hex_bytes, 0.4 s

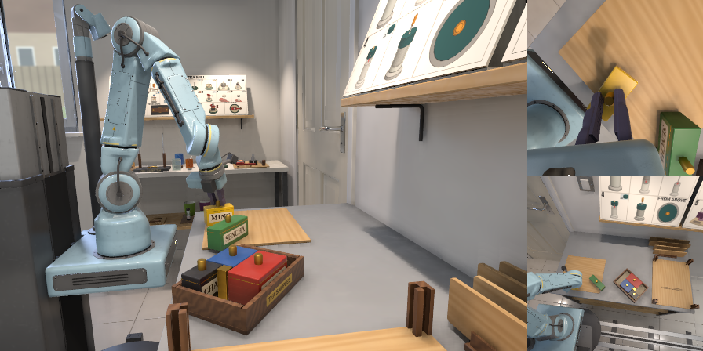R -127 217 900, 15 91 38, 94 -1 -34, 17. Base. Camera 291, 0 16 99, 100 2 0

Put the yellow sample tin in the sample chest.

8017E6804800800800E9A800800800
